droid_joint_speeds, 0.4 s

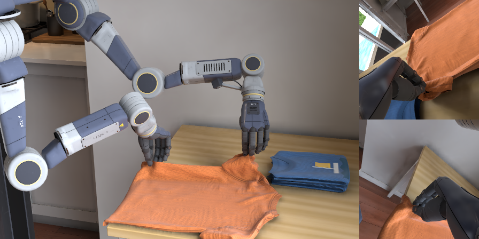R joints 8 14 -48 96 38 -76 -44, 339 85 51, 0 5 -100, 7 100 5, 0, tips 15 40 125, 20 52 126, 4 51 126, -13 47 122, -27 49 109. L joints -4 52 19 45 22 -93 -86, 607 132 90, 0 0 -100, -20 98 0, 0, tips 14 -43 124, 21 -50 126, 4 -52 125, -12 -47 121, -27 -49 109. Torso joints 610. Base. Camera 789 -1219 707, -25 90 -36, 96 26 -1

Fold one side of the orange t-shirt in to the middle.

[0.22, -0.15, 0.09, 0.17, 0.07, -0.17, -0.24, 1.00, 0.000, 0.000, 0.000, 0.000, 0.000, 0.000, 0.000, 0.000, 0.000, 0.000, 0.000, 0.000, 0.000, 0.000, 0.000, -0.28, 0.04, -0.04, 0.11, -0.01, 0.06, 0.34, 1.00, 0.000, 0.000, 0.000, 0.000, 0.000, 0.000, 0.000, 0.000, 0.000, 0.000, 0.000, 0.000, 0.000, 0.000, 0.000, 0.000, 0.000, 0.000, 0.000]
